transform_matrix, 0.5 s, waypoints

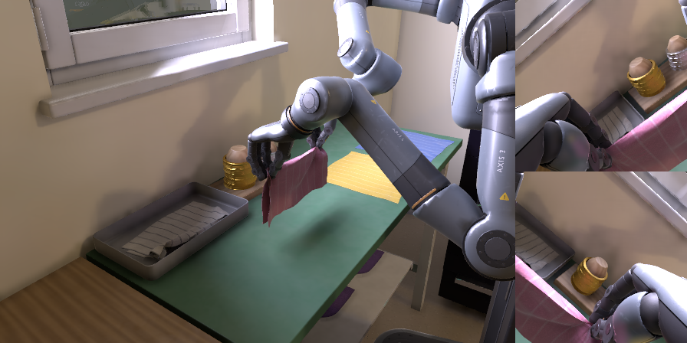R 403 15 962, 13 -4 -99, 97 -22 13, 0, tips 16 44 123, 24 54 124, 6 55 125, -13 49 121. L 457 200 964, 12 -5 -99, -94 32 -13, 0, tips 16 -43 124, 24 -54 124, 6 -53 126, -13 -47 121. Base. Camera 182 950 1344, 34 -84 -43, -93 -36 -3
right matrix: 0.222 0.967 0.125 0.403 0.975 -0.219 -0.036 0.015 -0.007 0.130 -0.991 0.962; gripper: 0.000; thumb: 0.016 0.044 0.123; index: 0.024 0.054 0.124; middle: 0.006 0.055 0.125; ring: -0.013 0.049 0.121
left matrix: -0.322 -0.939 0.125 0.457 -0.947 0.318 -0.045 0.200 0.002 -0.133 -0.991 0.964; gripper: 0.000; thumb: 0.016 -0.043 0.124; index: 0.024 -0.054 0.124; middle: 0.006 -0.053 0.126; ring: -0.013 -0.047 0.121
base: 0.000 0.000 0.000

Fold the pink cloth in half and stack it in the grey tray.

right matrix: 0.217 0.957 0.192 0.444 0.976 -0.212 -0.045 0.102 -0.003 0.197 -0.980 0.966; gripper: 0.001; thumb: 0.023 0.082 0.100; index: 0.022 0.034 0.113; middle: 0.006 0.040 0.118
left matrix: -0.317 -0.929 0.190 0.495 -0.949 0.310 -0.065 0.287 0.001 -0.201 -0.980 0.967; thumb: 0.023 -0.082 0.100; index: 0.022 -0.033 0.113; middle: 0.006 -0.037 0.117; ring: -0.013 -0.047 0.120
